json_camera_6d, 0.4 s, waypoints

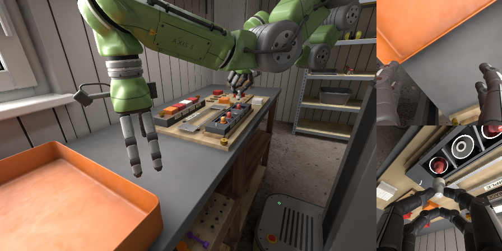R 218 -162 764, -7 68 73, -95 18 -27, 10, tips 19 -13 145, 18 13 145, -18 5 142, -18 -4 142. L -101 48 369, 6 91 40, -38 -35 85, 126, tips 18 74 147, 18 -74 147, -18 -74 147, -18 74 147. Base. Camera 1152, -6 -91 -40
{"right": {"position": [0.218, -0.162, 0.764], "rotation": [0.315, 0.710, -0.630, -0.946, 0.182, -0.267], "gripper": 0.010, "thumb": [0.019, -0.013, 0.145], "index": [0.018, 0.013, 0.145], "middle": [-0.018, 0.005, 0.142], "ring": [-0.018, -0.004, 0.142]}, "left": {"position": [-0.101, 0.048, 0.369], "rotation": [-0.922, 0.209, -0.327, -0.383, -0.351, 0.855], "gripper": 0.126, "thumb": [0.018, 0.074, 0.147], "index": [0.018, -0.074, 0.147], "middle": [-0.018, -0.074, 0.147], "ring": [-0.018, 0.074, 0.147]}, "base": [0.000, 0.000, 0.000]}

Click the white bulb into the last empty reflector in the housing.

{"right": {"position": [0.190, -0.110, 0.728], "rotation": [0.354, 0.696, -0.625, -0.931, 0.196, -0.308], "gripper": 0.000, "thumb": [0.018, 0.019, 0.126], "index": [0.019, -0.032, 0.112], "middle": [-0.018, -0.030, 0.115], "ring": [-0.018, 0.031, 0.115]}, "left": {"position": [-0.101, 0.047, 0.369], "rotation": [-0.922, 0.209, -0.327, -0.383, -0.352, 0.854], "gripper": 0.126, "thumb": [0.018, 0.074, 0.147], "index": [0.018, -0.074, 0.147], "middle": [-0.018, -0.074, 0.147], "ring": [-0.018, 0.074, 0.147]}, "base": [0.000, 0.000, 0.000]}
